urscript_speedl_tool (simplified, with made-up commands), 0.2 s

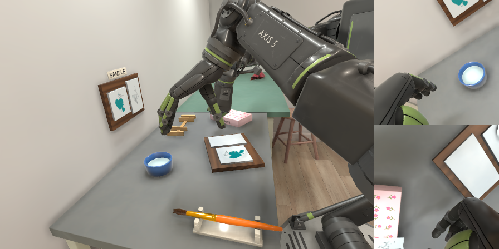R 90 259 763, -26 57 78, -7 79 -60, 8, tips 15 30 124, 15 63 125, 6 44 74, -10 40 66, -21 39 60. L -3 168 411, 0 100 0, 99 0 -15, 96, tips 15 12 123, 21 -106 124, 4 -106 125, -13 -107 122, -28 -104 102. Base. Camera 341, -4 38 93, 99 11 0

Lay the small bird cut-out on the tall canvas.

right: speedl(in_tool([-0.018, -0.071, 0.115, 0.39, 0.92, 0.61]), a=5)
right: rq_move(232)
right: set_thumb([0.000, 0.000, 0.000])
right: set_index([0.000, 0.000, 0.000])
right: set_middle([0.000, 0.000, 0.000])
right: set_ring([0.000, 0.000, 0.000])
right: set_little([0.000, 0.000, 0.000])
left: speedl(in_tool([0.000, 0.000, 0.000, 0.00, 0.00, 0.00]), a=5)
left: rq_move(0)
left: set_thumb([0.000, 0.000, 0.000])
left: set_index([0.000, 0.000, 0.000])
left: set_middle([0.000, 0.000, 0.000])
left: set_ring([0.000, 0.000, 0.000])
left: set_little([0.000, 0.000, 0.000])
set_base([0.000, 0.000, 0.00])
